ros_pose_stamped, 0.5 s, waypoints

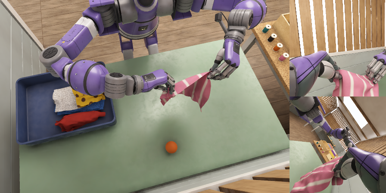R 491 -16 361, 24 52 -82, -32 84 44, 0, tips 12 42 124, 21 52 126, 3 53 126, -13 48 122. L 502 140 416, 30 -62 -72, -89 7 -44, 0, tips 16 -45 125, 22 -54 126, 3 -47 125, -13 -47 122. Base. Camera 766 -178 1040, -36 10 -93, 24 97 1
right_pose: {position: {x: 0.4915, y: -0.0156, z: 0.3606}, orientation: {x: -0.125, y: 0.946, z: 0.254, w: 0.160}}
right_gripper: {position: 0.0000}
right_thumb: {thumb_x: 0.0124, thumb_y: 0.0423, thumb_z: 0.1244}
right_index: {index_x: 0.0210, index_y: 0.0518, index_z: 0.1260}
right_middle: {middle_x: 0.0032, middle_y: 0.0533, middle_z: 0.1265}
right_ring: {ring_x: -0.0129, ring_y: 0.0484, ring_z: 0.1220}
left_pose: {position: {x: 0.5025, y: 0.1402, z: 0.4163}, orientation: {x: 0.574, y: -0.729, z: 0.365, w: 0.079}}
left_gripper: {position: 0.0000}
left_thumb: {thumb_x: 0.0156, thumb_y: -0.0447, thumb_z: 0.1252}
left_index: {index_x: 0.0218, index_y: -0.0543, index_z: 0.1265}
left_middle: {middle_x: 0.0032, middle_y: -0.0472, middle_z: 0.1254}
left_ring: {ring_x: -0.0130, ring_y: -0.0471, ring_z: 0.1217}
base: {forward: 0.0000, left: 0.0000, turn_left: 0.000}

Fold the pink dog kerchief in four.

right_pose: {position: {x: 0.4911, y: -0.0124, z: 0.3500}, orientation: {x: -0.100, y: 0.945, z: 0.272, w: 0.150}}
right_gripper: {position: 0.0390}
right_thumb: {thumb_x: 0.0154, thumb_y: 0.0195, thumb_z: 0.1243}
right_index: {index_x: 0.0207, index_y: 0.0738, index_z: 0.1255}
right_middle: {middle_x: 0.0044, middle_y: 0.0732, middle_z: 0.1252}
right_ring: {ring_x: -0.0132, ring_y: 0.0730, ring_z: 0.1217}
left_pose: {position: {x: 0.5025, y: 0.1403, z: 0.4163}, orientation: {x: 0.574, y: -0.729, z: 0.364, w: 0.079}}
left_thumb: {thumb_x: 0.0183, thumb_y: -0.0730, thumb_z: 0.1129}
left_index: {index_x: 0.0195, index_y: -0.0378, index_z: 0.1199}
left_middle: {middle_x: 0.0047, middle_y: -0.0395, middle_z: 0.1213}
left_ring: {ring_x: -0.0130, ring_y: -0.0470, ring_z: 0.1217}
base: {forward: 0.0000, left: -0.0003, turn_left: 0.000}
